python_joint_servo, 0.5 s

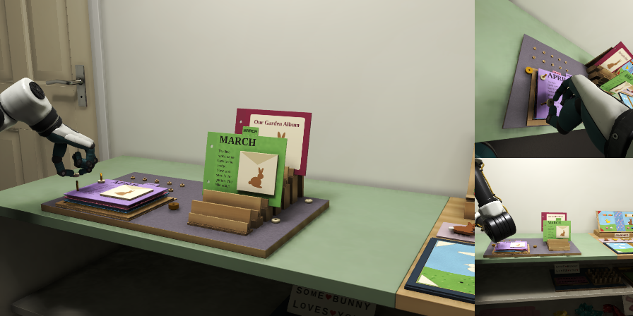R joints -29 21 122 -13 -70 58, 282 -364 83, 0 0 -100, 74 -67 0, 4, tips 18 33 106, 18 59 108, 6 44 68, -10 41 61, -22 40 55. Torso joints 432. Base. Camera -805 -976 400, 95 20 -23, 20 -98 -1
arm.servo_j([-0.505, 0.359, 2.126, -0.228, -1.215, 1.014])
arm.gripper.move(0.004)
arm.move_thumb(0.018, 0.033, 0.106)
arm.move_index(0.018, 0.059, 0.108)
arm.move_middle(0.006, 0.044, 0.068)
arm.move_ring(-0.010, 0.041, 0.061)
arm.move_little(-0.022, 0.040, 0.055)
torso.move(0.432)
base.move(0.000, 0.000, 0.000)

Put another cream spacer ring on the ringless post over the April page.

arm.servo_j([-0.493, 0.344, 2.109, -0.236, -1.206, 1.004])
arm.gripper.move(0.001)
arm.move_thumb(0.017, 0.034, 0.105)
arm.move_index(0.019, 0.056, 0.106)
arm.move_little(-0.021, 0.040, 0.055)
